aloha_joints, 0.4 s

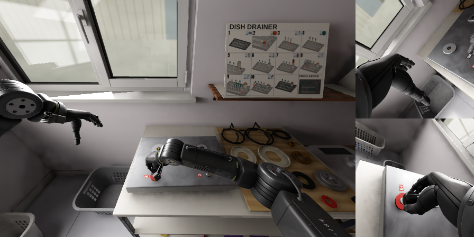R joints 70 2 -83 95 55 -62 25, 414 195 893, 1 2 -100, 37 93 2, 30, tips 14 11 105, 20 54 106, 5 54 105, -9 36 47, -18 35 43. L joints -67 79 95 125 87 -81 24, 387 417 1086, 0 0 -100, -100 0 0, 81, tips 13 10 103, 18 -89 104, 3 -90 105, -11 -90 102, -24 -88 86. Torso joints 686. Base. Camera 139 23 1375, 80 19 -56, 23 -97 0
[-1.170, 1.373, 1.654, 2.176, 1.521, -1.413, 0.414, 1.00, 0.013, 0.010, 0.103, 0.018, -0.089, 0.104, 0.003, -0.090, 0.105, -0.011, -0.090, 0.102, -0.024, -0.088, 0.086, 1.215, 0.043, -1.454, 1.661, 0.955, -1.081, 0.439, 0.38, 0.014, 0.011, 0.105, 0.020, 0.054, 0.106, 0.005, 0.054, 0.105, -0.009, 0.036, 0.047, -0.018, 0.035, 0.043, 0.686, 0.000, 0.000, 0.000]

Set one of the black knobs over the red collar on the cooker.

[-1.170, 1.373, 1.654, 2.177, 1.521, -1.414, 0.414, 1.00, 0.013, 0.010, 0.103, 0.018, -0.089, 0.104, 0.003, -0.090, 0.105, -0.011, -0.090, 0.102, -0.024, -0.088, 0.086, 1.184, 0.034, -1.477, 1.620, 0.954, -1.035, 0.382, 0.20, 0.014, 0.032, 0.101, 0.018, 0.043, 0.101, 0.005, 0.045, 0.101, -0.009, 0.035, 0.047, -0.018, 0.035, 0.043, 0.686, 0.000, 0.000, 0.000]
